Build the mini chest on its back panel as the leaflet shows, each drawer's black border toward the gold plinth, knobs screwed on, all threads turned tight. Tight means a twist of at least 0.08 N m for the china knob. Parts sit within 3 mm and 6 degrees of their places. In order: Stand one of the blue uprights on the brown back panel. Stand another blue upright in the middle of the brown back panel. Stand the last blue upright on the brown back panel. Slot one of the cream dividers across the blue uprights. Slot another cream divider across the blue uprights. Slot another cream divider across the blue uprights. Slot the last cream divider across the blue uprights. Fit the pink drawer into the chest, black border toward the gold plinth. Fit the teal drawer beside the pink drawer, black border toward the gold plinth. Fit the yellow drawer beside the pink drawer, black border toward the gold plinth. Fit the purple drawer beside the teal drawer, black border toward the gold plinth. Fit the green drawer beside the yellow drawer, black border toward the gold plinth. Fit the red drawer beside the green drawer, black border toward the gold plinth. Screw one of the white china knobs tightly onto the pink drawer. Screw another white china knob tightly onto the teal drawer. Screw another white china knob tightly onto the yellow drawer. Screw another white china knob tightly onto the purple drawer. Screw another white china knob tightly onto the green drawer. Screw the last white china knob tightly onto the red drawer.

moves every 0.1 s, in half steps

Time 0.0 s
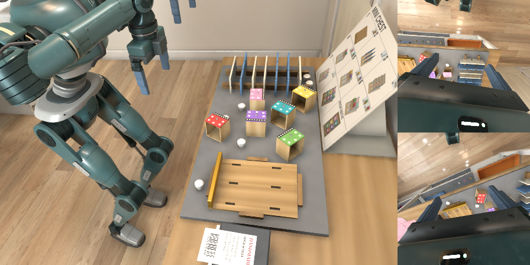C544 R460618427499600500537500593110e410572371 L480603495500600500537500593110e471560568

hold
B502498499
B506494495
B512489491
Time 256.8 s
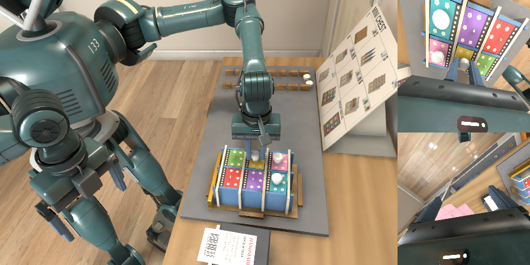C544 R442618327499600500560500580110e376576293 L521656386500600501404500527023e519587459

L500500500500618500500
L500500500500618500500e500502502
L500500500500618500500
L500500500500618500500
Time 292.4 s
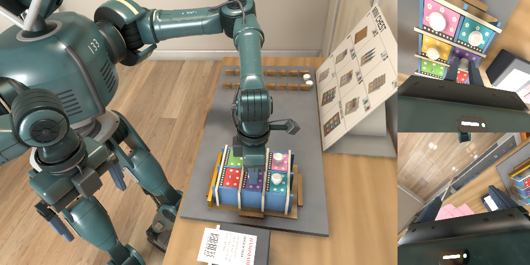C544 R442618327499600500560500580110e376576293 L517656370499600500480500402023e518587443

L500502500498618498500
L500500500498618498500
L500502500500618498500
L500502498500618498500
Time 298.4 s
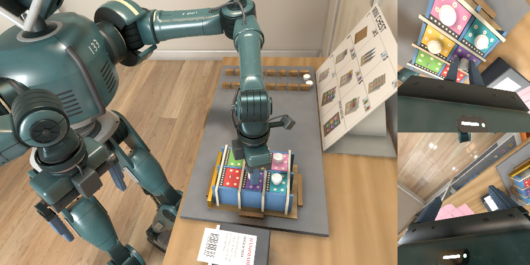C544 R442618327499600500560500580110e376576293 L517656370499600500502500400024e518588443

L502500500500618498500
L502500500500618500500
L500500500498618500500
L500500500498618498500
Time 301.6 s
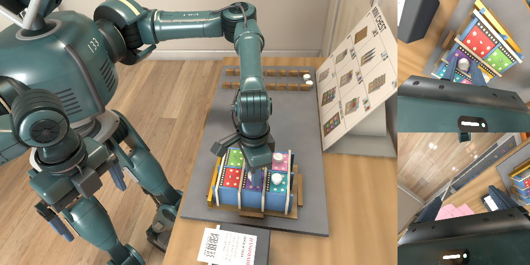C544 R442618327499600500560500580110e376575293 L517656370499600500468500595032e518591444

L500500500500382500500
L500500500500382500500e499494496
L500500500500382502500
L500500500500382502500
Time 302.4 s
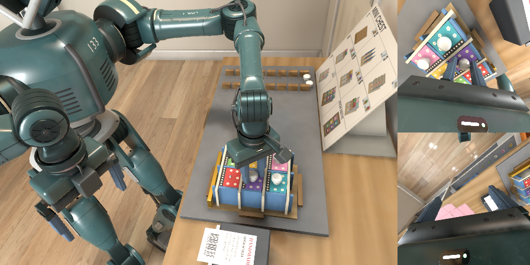C544 R442618327499600500560500580110e376575293 L518656370500600500414500449032e518589443

L500502500500382502500
L500500500500382502500
L500500500500382500500e498488500
L500500500500382500500
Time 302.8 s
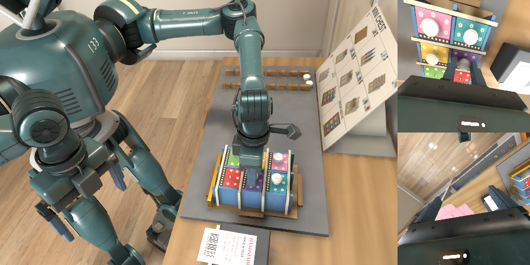C544 R442618327499600500560500580110e376576293 L518657370500600499485499401032e518588443

L500498500500384502500
L500498500500382502500
L502500500502390502485
L500500500502432500500
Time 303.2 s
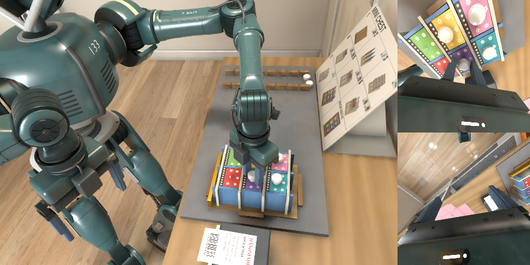C544 R442618327499600500560500580110e376576293 L518656370499600500566500425027e518587443

L500500500500476500500
hold
L500502500500508500500
L500502500500550500500
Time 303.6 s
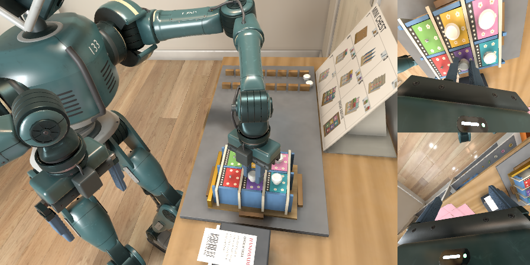C544 R442618327499600500560500580110e376576293 L518656370500600500572500430024e518587443

L500502500500594500490
L500502500500614500500
L500502500500618498500e500498502
L500502500500618498500
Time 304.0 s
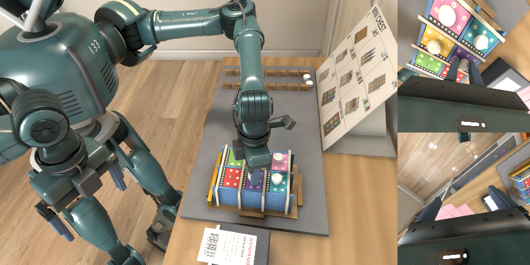C544 R442618327499600500560500580110e376576293 L518656370499600500502500400024e518588443

L500502500500618498500
L500502500500618500500
L500502500500618500500
L500502500498618498500
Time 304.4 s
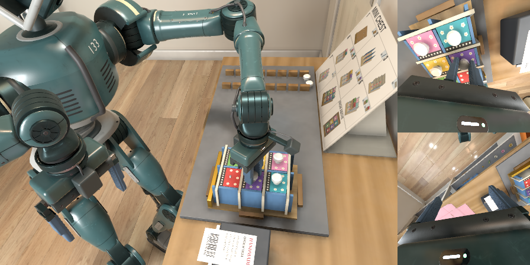C544 R442618327499600500560500580110e376576293 L518656370499600500431500428024e518589443

L500502500498618498500
L500502500500618498500
L500502500500618498500e500498498
L500502500500618500500
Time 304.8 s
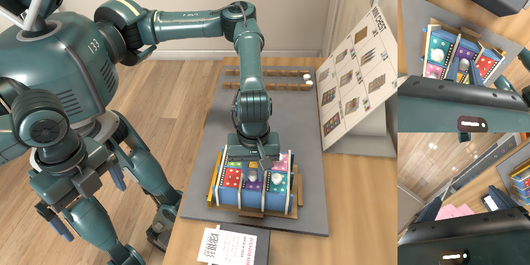C544 R442618327499600500560500580110e376576293 L517656370500600500402500519024e518590443

L500502500498618500500
L502502500498618500500
L502502500500618498500
L500502500500618498500
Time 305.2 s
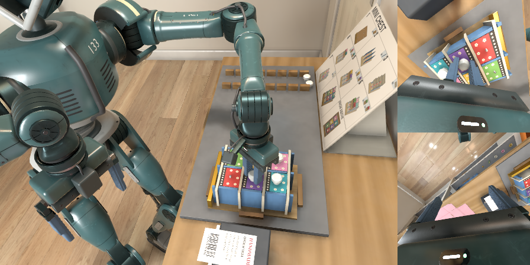C544 R442618327499600500560500580110e376576293 L518656370500600500453500588024e518591443

L500502500500618498500
L500502500498618500500e501498504
L500502500498618500500
L500502498500618500500
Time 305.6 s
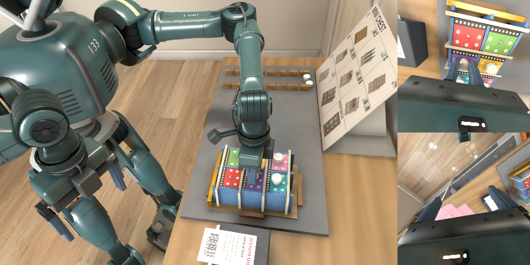C544 R442618327499600500560500580110e376576293 L518656370500600500539500592024e518591444

L500502498500618500500
L500502498498618500500
L500502500498610500510
L500502498498570500508
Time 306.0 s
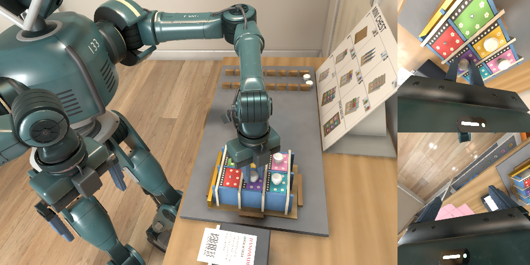C544 R442618327499600500560500580110e376576293 L518657370500600500595500530029e518592444

L500502498500526500500
L500500500500504500500
hold
hold
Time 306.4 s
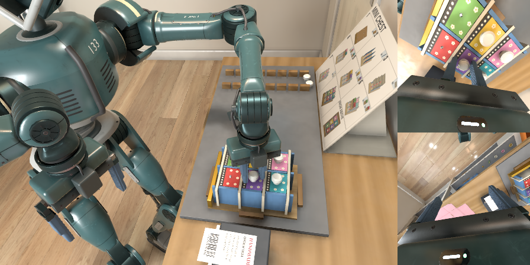C544 R442618327499600500560500580110e376576293 L518657370500600500598500519032e518593444

hold
L500500500500450500500e500494498
L500500500500400500500
L500498500500384502500
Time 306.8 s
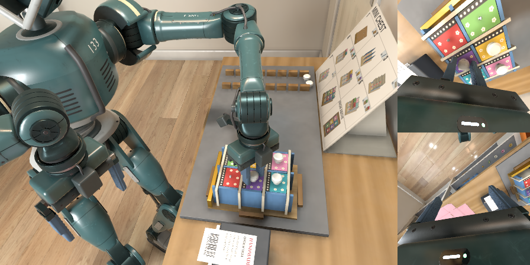C544 R442618327499600500560500580110e376575293 L518657370500600500579500562032e518592444

L500500500500382502500
L500500500500382502500e499496496
L498500500500382500500
L500500500500382500500
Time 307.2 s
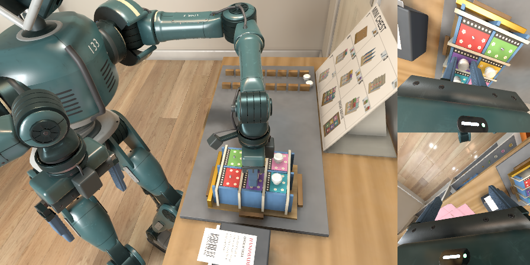C544 R442618327499600500560500580110e376576293 L517657370500600500512500599032e518591444

L500500500500382502500
L500500500500382502500
L500500500500382500500e499494496
L500500500500382500500
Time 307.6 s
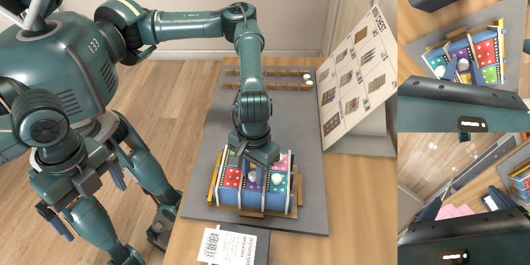C544 R442618327499600500560500580110e376576293 L518657370500600500423500564032e518591443

L500500500500382502500
L500500500500382502500
L500500500500382500500e499494496
L500500500500382500500
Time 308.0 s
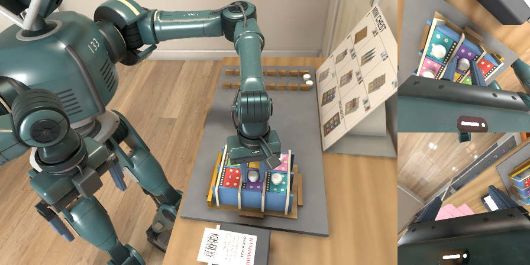C544 R442618327499600500560500580110e376576293 L518657370500600500402500480032e518590443

L500500500500382502500
L500500500500382502500
L500500500500382500500e499492496
L500500500500382500500
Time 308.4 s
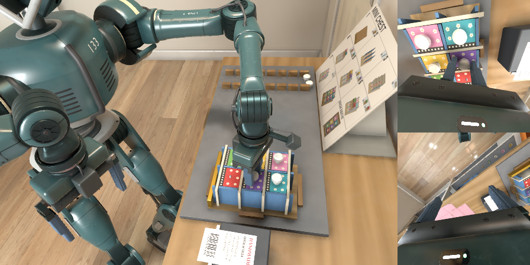C544 R442618327499600500560500580110e376575293 L518657370500600500454500411032e518589443

L500500500500382502500
L500500500500382502500
L500500500500382502500e498488498
L500500500500382502500
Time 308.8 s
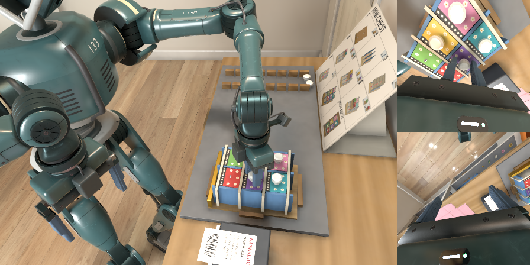C544 R442618327499600500560500580110e376576293 L517657370499600499540500408032e518588443

L500498500502390502485
L500498500500432500500
L500500500500476500500
hold
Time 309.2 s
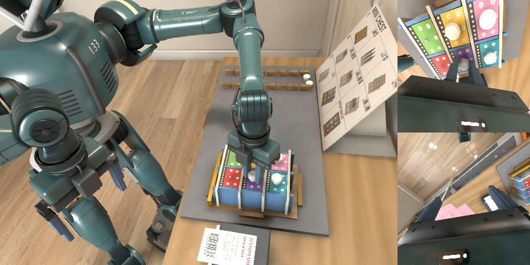C544 R442618327499600500560500580110e376576293 L518657370499600500574500432024e518587443

L500502500500508500500
L500502500500550500500
L500502500500594500490
L500502500500614498500
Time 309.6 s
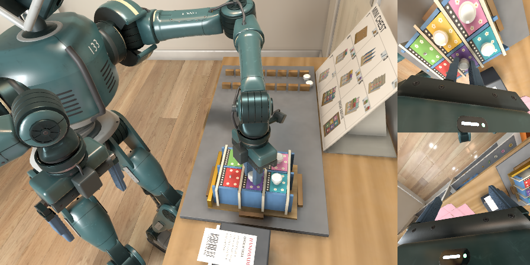C544 R442618327499600500560500580110e376576293 L517657370499600500535500406024e518588443

L500502500500618498500
L502502500498618498500
L502502500498618498500
L500502500498618498500e500496502
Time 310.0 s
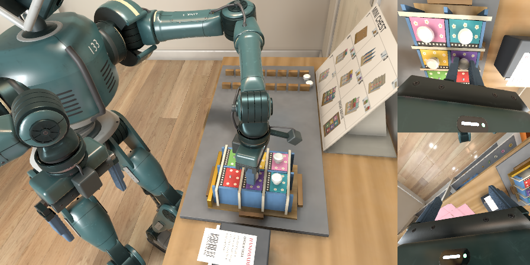C544 R442618327499600500560500580110e376576293 L517657370499600500449500414024e518590443

L500502500500618498500
L500502500500618498500
L500502500500618500500
L500502500498620500500
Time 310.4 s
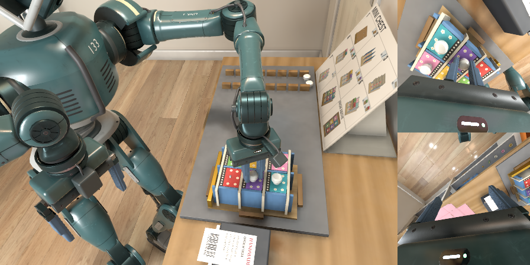C544 R442618327499600500560500580110e376576293 L518657370499600500401499486024e518590443

L500502500498618500500
L500502500498618498500
L500502498500618498500
L500502498500618500500e499502496
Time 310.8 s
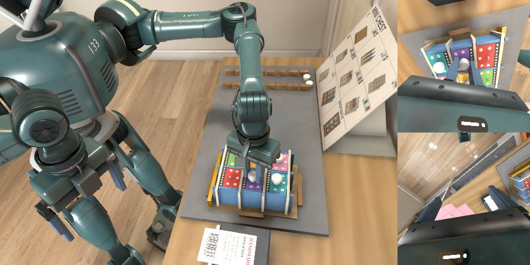C544 R442618327499600500560500580110e376576293 L518657370500600500427500568024e518591443

L500502498500618500500
L500502500498618500500
L500502500498618500500
L500502500500618500500
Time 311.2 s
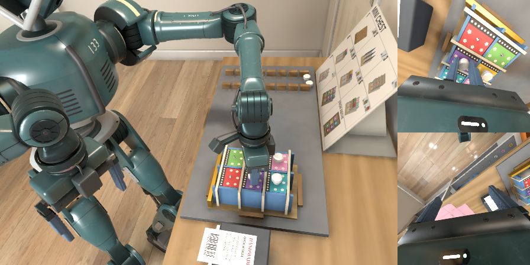C544 R442618327499600500560500580110e376576293 L518657370500600500506500600024e518592444

L500502498500620500500e500500498
L500502498498620500500
L500502500498618498500
L500502500500600498500
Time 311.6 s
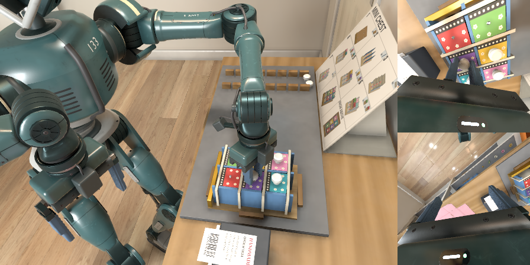C544 R442618327499600500560500580110e376575293 L518657370500600499579501561024e518592444

L500502500500580498500
L500502500500558500500
L500502500500542500500
L500500500500528500500
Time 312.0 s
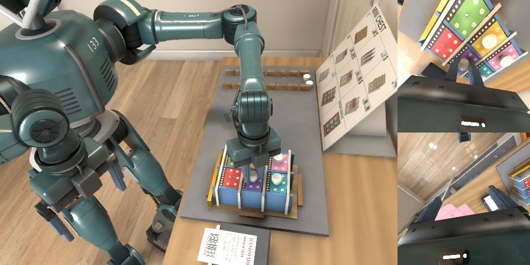C544 R442618327499600500560500580110e376575293 L518657370500600499596501527024e518593444

L500500500500518500500
L500500500500512500500
hold
L500500500500504500500
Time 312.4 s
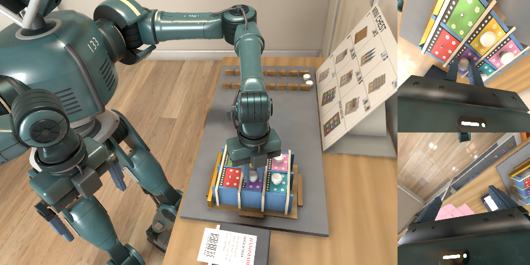C544 R442618327499600500560500580110e376575293 L518657370499600500598501521023e518593444

hold
hold
L500500500500502500510
L500500500500502500508
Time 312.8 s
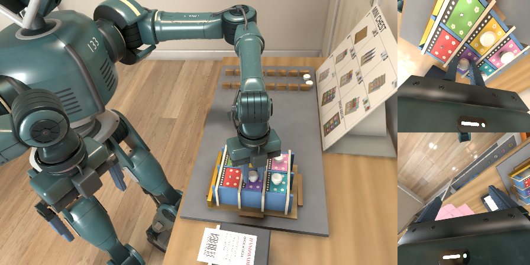C544 R442618327499600500560500580110e376575293 L518657370499600500598501520031e518593444

hold
hold
L500494500
L500482500
L500466502500500500506
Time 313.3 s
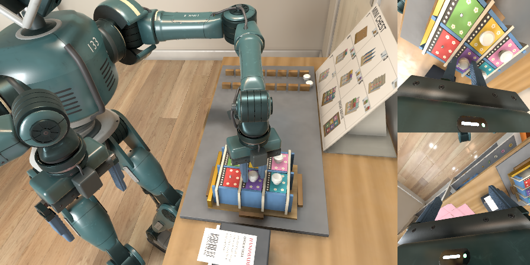C544 R442618327499600500560500580110e376575293 L518656370499600500598501519031e518592444

L500452502
L505456511500492500500
L516476528500480500500e503482526
L529494553500466500500e506490550
